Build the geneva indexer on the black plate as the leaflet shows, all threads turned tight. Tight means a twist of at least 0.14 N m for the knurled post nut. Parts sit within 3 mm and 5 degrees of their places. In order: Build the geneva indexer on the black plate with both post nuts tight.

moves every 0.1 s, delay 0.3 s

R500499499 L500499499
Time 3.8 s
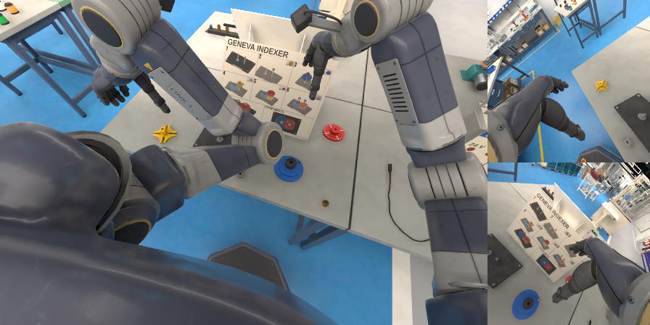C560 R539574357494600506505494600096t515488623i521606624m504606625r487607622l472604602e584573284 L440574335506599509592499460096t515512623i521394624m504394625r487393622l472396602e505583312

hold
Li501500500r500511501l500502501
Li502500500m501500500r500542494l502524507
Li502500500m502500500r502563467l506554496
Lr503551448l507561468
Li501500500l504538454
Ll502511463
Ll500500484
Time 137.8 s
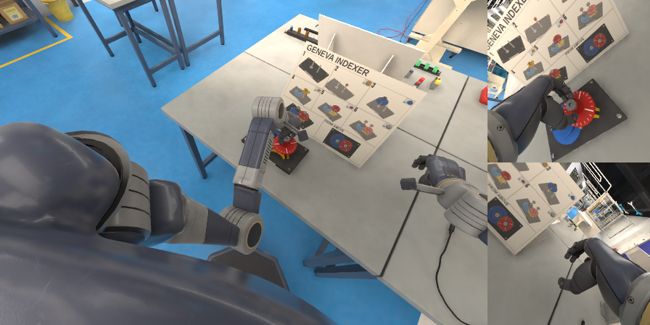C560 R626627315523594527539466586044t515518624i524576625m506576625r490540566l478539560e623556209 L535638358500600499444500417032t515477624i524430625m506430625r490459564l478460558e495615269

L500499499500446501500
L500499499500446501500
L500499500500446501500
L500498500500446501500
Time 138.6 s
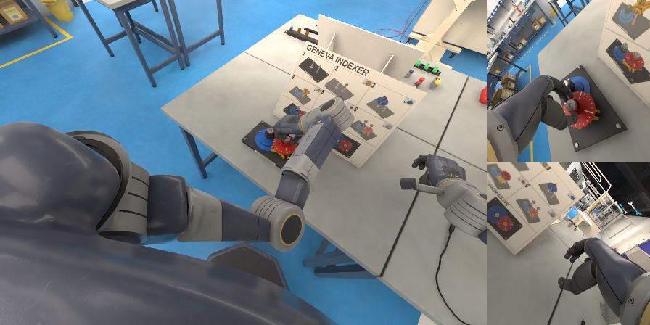C560 R626627315523594527539466586044t515518624i524576625m506576625r490540566l478539560e623556209 L535638358500600500587500450032t515477624i523429625m506430625r490460566l479461560e516591281

L498498499
L498499499500499499500
hold
L499500499
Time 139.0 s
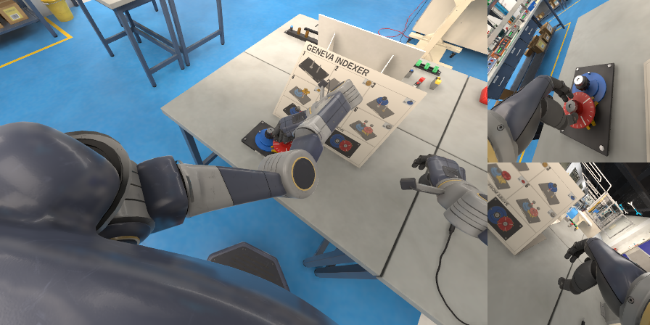C560 R626627315523594527538466586044t515518624i524576625m506576625r490540566l478539560e623556208 L535638358499600500600501498032t515477624i523429625m506430625r490460566l479461560e518582293

Lt500496500i500504500m500504500
hold
L498499499500501500500t500496500i500504500m500504500
L498499499t500496500i500504500m500503500
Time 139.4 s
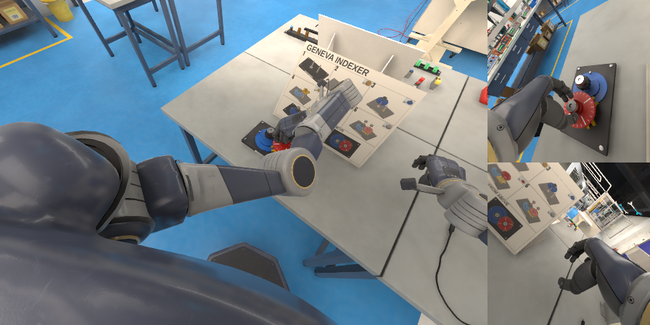C560 R626627315522594527539466586044t515518624i524576625m506576625r490540566l478539560e623556208 L535638358500600500600500498031t515476624i523430625m506431625r490460566l479461560e518582294

L498499499500502500500i500501500m500501500
L498499500500505500500t501486496i499506498m500505498r500500498l500499498
L499500500500510500500t502475491i499511496m500510495r500500497l501500497
L498500499500523500500t502474490i499511496m500511495l501500497
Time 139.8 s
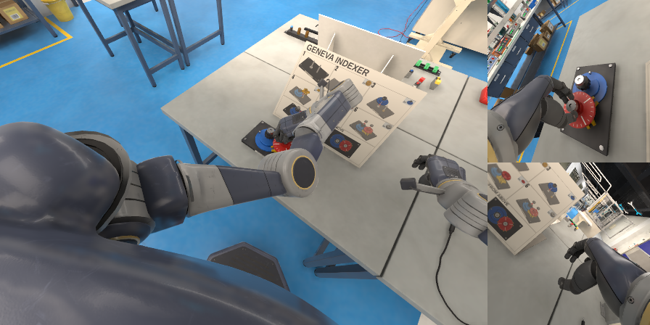C560 R626627315523594527539466586044t515518624i524576625m506576625r490540566l478539560e623556208 L535638358500600500600500496023t515473625i523434625m506435625r490460566l479461560e518582293

L498499499500538500500i499512497m500511496r500500497l501500497e496529460
L498499499500546500500t502477492r500500497
L498500500500550500500t502478492i498511497r500500497l500500498
L498500500500552499500t501480494i498510497m499509497r500500497l500500498
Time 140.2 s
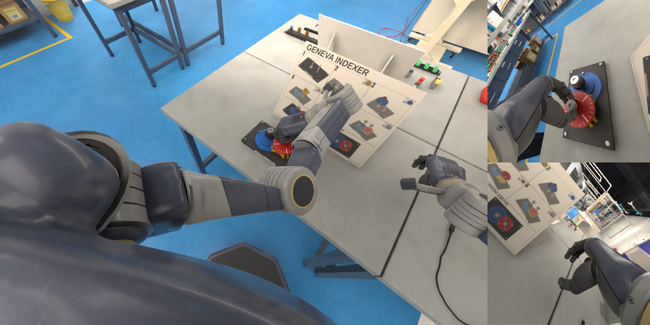C560 R626627315522594527539466586044t515518624i524576625m506576625r490540566l478539560e623556208 L535638358500600499593500462019t516470624i524436625m506436624r490460563l479461556e517590282

L498500500500552499500t501483495i499508498m499507498l500500498e474530474
L498500500500552500500t500486496i499507498m500506498r500499497l500499498
L499500499501552500500t500487496i499506498m500505498l500499498
L499500499500552500500t500489497i499505499m500504499
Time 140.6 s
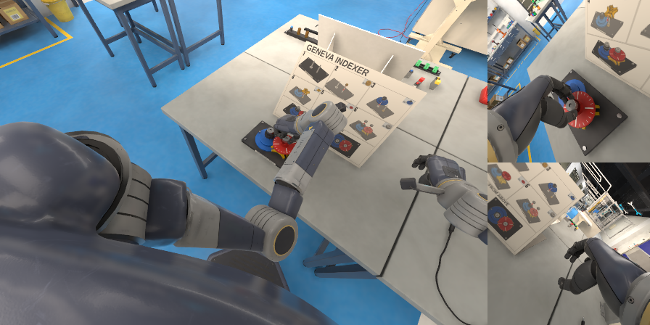C560 R626627315523594527539466586044t515518624i524576625m506576625r490540566l478539560e623556209 L536638358501600499539499408019t516471624i524436625m506437624r490460559l479461554e507605267

L499500500500552500500t499490498i499504499m500504499r499499499l500499499
L499500500500552499500t499490497i499505498
L499500499499552499500l500499499e496501526
L499500499499552499500i500505499r500499499
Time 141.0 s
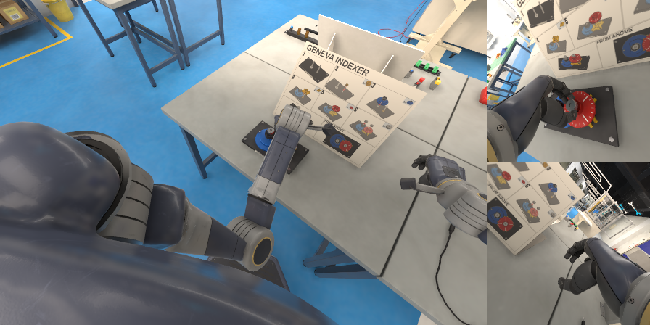C560 R626627315523594527538466586044t515518624i524576625m506576625r490540566l478539560e623556209 L536638358499600500462500408020t516471624i524435625m506436625r490459557l479460552e497614268

L499500499499553499500t499488497i499506499m500505498
L499500499499553499500t500485495i499507498m500507497r500498499e507484544
L499500499499552499500t501485496
L499499499500552500500m500506498
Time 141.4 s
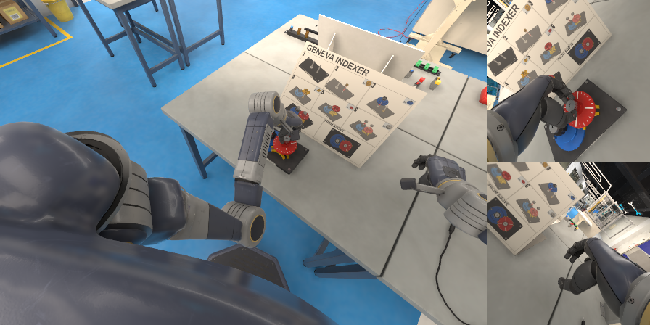C560 R626627315523594527539466586044t515518624i524576625m506576625r490540566l478539560e623556208 L536638358499600500407499463020t515471624i524435625m506436625r490458556l478459551e496613281

L499499499500552500500m500506498
L499499499500548499500
L498499499500540499500
L498499499500523500500
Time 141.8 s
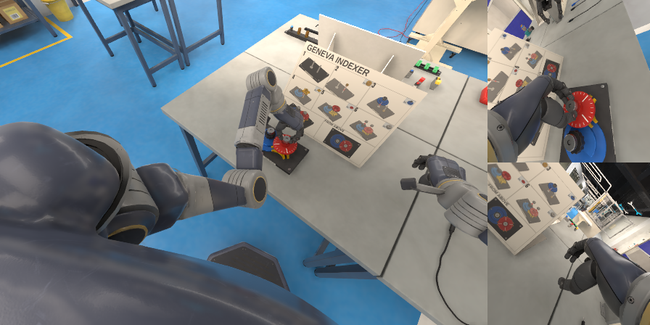C560 R626627315523594527539466586044t515518624i524576625m506576625r490540566l478539560e623556208 L536638358499600500409499541020t515472624i523436625m506437625r490457556l478459551e497604300

L498499499500508500500
hold
hold
Lt501489497i500504499m500504498
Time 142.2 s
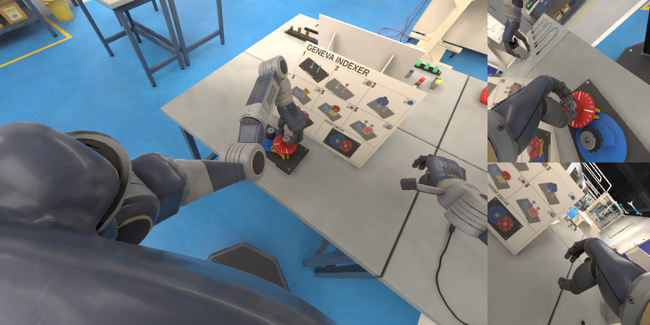C560 R626627315522594527539466586044t515518624i524576625m506576625r490540566l478539560e623556208 L535638358500600500431500572020t515471624i523436625m506436625r490457556l478459551e496597309

L499499499500498500500t500496499i500501499m500502499
L499499499500495500500t500501500i500499500m500499500e503500497
L499499499500490500500t500502500i500498500m500498500e504503493
L499499499500476500500t500503500i500497500m500497500
L499500499500461500500t500503500i500496500m500497500
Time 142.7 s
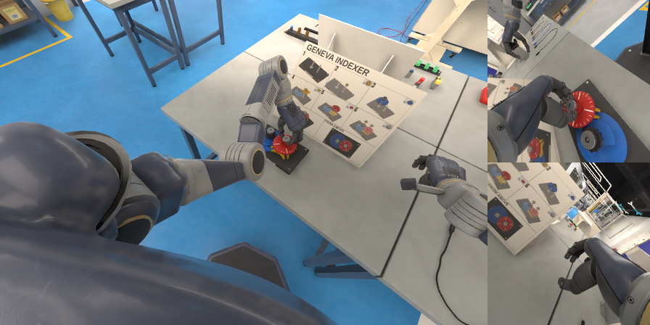C560 R626627315523594527539466586044t515518624i524576625m506576625r490540566l478539560e623556208 L535638358500600500429500571021t515472624i524435624m506436625r490457556l478459551e496598308

L499500499500452500500i500498500
L499500499500449500500t500502500m500498500r500501501l500501501e501522457
L498500500500448500500i500499500m500498500r500500503l501502503
L498500500500448500500r500502506l501502505
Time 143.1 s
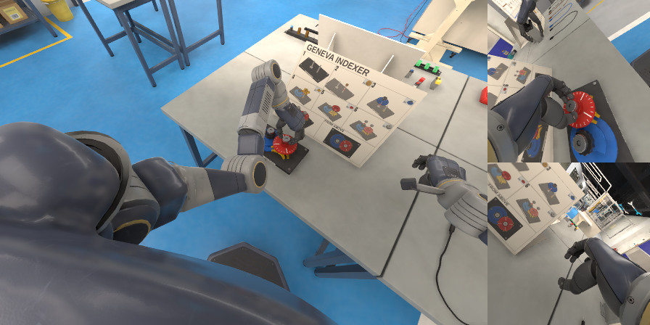C560 R626627315522594527539466586044t515518624i524576625m506576625r490540566l478539560e623556208 L536638358500600500406500534028t515475624i524432625m506432625r490457556l478459551e497606296

L499499500500452500500r500501503e496513462
L499499499501459500500i500499500r500503504
L499499499501476500500i500499501r500502504l500500503
L499500500500492500500l500500504
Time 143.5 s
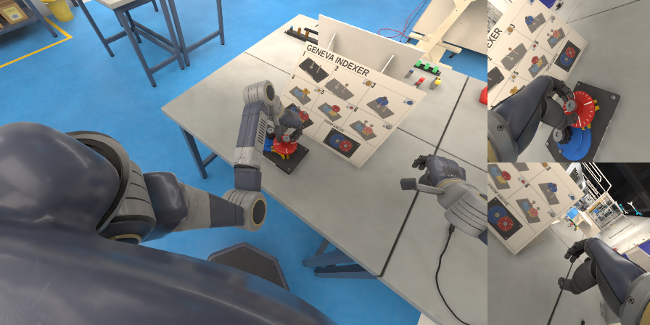C560 R626627315523594527539466586044t515518624i524576625m506576625r490540566l478539560e623556209 L535638358500600499410500457031t514477624i524430625m506430625r490458560l479461555e495614278

Ll500500503
Lr500499501
Lt501496500i500505500m501503500r500499501
L500499499t501489500i500511500m501511500
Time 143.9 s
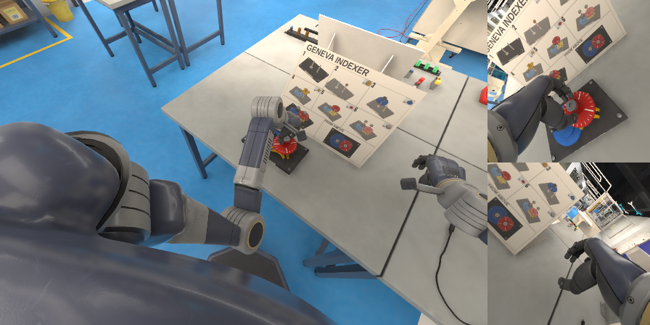C560 R626627315522594527539466586044t515518624i524576625m506576625r490540566l478539560e623556209 L535638358500600500427500432032t514477624i524429626m506430625r490461565l479461559e495615274

L500499499500501500500t501491498i500505499m500503499
Lt500501500i500503499m500501500
L500500500500501500500t501488497i499507498m499505498r500500499l500500499
L500499500500502500500t502475492i498514496m499513496r500500497l501500497
